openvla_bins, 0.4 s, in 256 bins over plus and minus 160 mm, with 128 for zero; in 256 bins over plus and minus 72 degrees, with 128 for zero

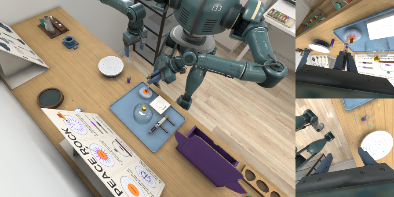R -67 -243 878, -10 50 86, -78 50 -38, 80. L 10 -87 799, -77 39 51, 11 86 -50, 12. Base. Camera 743, 10 -51 -86

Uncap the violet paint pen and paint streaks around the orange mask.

128 128 128 125 141 151 185 124 129 121 128 128 128 0 128 128 128
